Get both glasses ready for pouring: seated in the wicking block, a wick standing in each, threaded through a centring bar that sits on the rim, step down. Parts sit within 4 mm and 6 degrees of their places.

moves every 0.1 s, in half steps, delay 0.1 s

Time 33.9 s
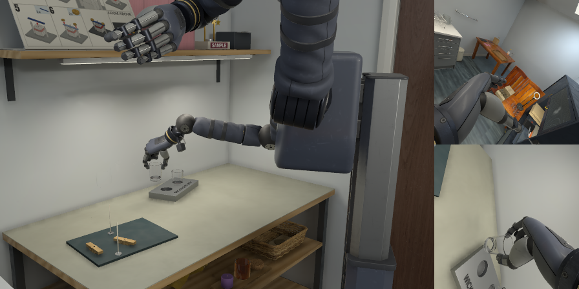C513 R443617654489589544401495486027t515517624i516573626m506545563r490543556l478542551e551582636 L459499438413539470466497594096t515512623i521394624m504394625r487393622l472396602e534464414

R529542577500506500500
R521542557502504499500t502514498i501487497
R512538532
R505526513
hold
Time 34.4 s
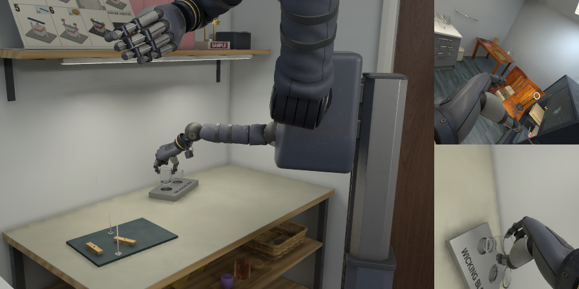C513 R449628672491589545401495490027t516517624i515573625m506545563r490543556l478542551e555580638 L459499438413539470466497594096t515512623i521394624m504394625r487393622l472396602e534464414

hold
hold
hold
R499508498499500498500
R499518498
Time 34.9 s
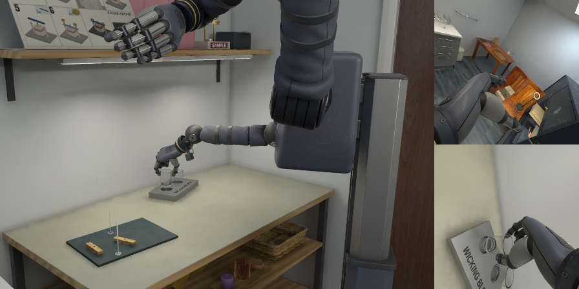C513 R450629673491589545401495490027t517517624i515573625m506545563r490543556l478542551e555580638 L459499438413539470466497594096t515512623i521394624m504394625r487393622l472396602e534464414

R499522498501500497500
R501522497
R502520499
R502520499
hold
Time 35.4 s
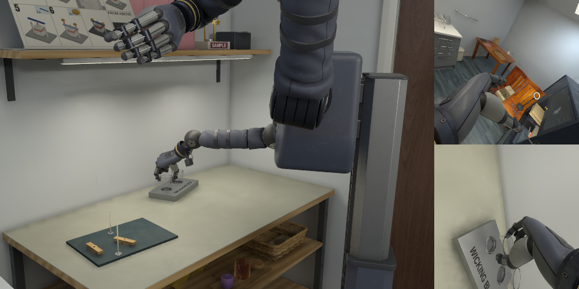C513 R450635672493589545401497490027t517517624i515573625m506545563r490543556l478542551e553582636 L459499438413539470466497594096t515512623i521394624m504394625r487393622l472396602e534464414

R500504500
Rt500513498
hold
Rt500510499i501490498
Rt500503500i500497500
Rt500499500i500501500
Rt500498500i500502500
